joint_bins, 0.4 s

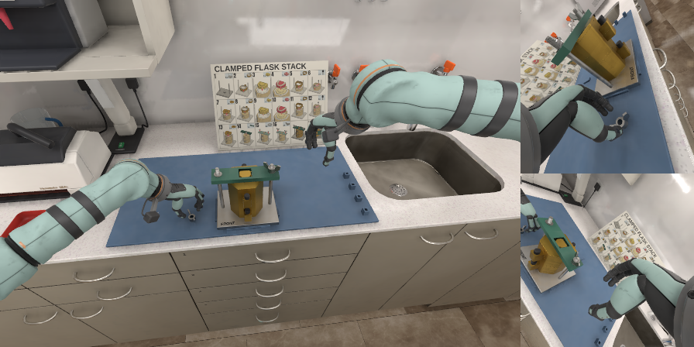R joints 77 79 -64 121 91 -78 78, 476 -229 247, 0 0 -100, 99 17 0, 47, tips 13 9 104, 18 69 105, 3 69 105. L joints 53 36 -51 80 91 -64 -3, 536 80 44, 1 0 -100, -47 89 0, 30, tips 13 -18 104, 18 -60 105, 4 -61 105. Torso joints 337. Camera 98 -18 581, 70 -15 -69, -20 -98 1

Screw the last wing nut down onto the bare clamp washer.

128 128 128 128 128 128 128 150 128 128 128 128 128 128 128 128 128 124 122 128 115 135 130 104 98 128 129 128 128 127 128 128 128 128 128
